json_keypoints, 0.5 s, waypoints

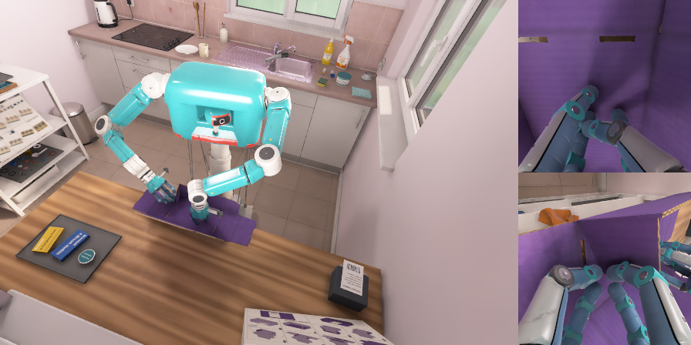R 375 -140 899, 23 72 -65, 77 27 57, 13, tips 0 -13 123, 12 0 122, 0 14 123, -13 0 123. L 453 16 883, -5 0 -100, 84 55 -4, 0, tips 0 -21 111, 18 0 130, 0 -24 131, -19 0 131. Base. Camera 1042 236 1840, -69 0 -72, -10 99 10
{"right": {"points": [347.1, -227.0, 977.0, 362.1, -144.7, 889.4, 387.6, -135.8, 908.3], "thumb": [0.0, -12.6, 123.2], "index": [12.0, 0.0, 122.5], "middle": [0.0, 13.7, 123.4], "ring": [-12.6, 0.0, 122.7]}, "left": {"points": [459.6, 16.5, 1002.7, 461.8, 21.8, 882.4, 445.1, 10.9, 883.3], "thumb": [0.0, -20.5, 110.7], "index": [17.9, 0.0, 130.3], "middle": [0.0, -23.6, 130.9], "ring": [-19.4, 0.0, 130.6]}, "base": [0.0, 0.0, 0.000]}

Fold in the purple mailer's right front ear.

{"right": {"points": [360.5, -187.5, 990.9, 364.3, -117.8, 892.0, 390.2, -105.3, 907.1], "thumb": [0.0, -12.7, 123.2], "index": [12.7, 0.0, 122.8], "middle": [0.0, 12.7, 123.4], "ring": [-12.9, 0.0, 122.9]}, "left": {"points": [459.0, 17.4, 990.1, 459.4, 24.8, 869.9, 442.7, 13.8, 870.9], "thumb": [0.0, -20.6, 109.6], "index": [19.6, 0.0, 131.1], "middle": [0.0, -23.8, 129.8], "ring": [-32.0, 0.0, 132.7]}, "base": [-0.1, 0.0, -0.001]}
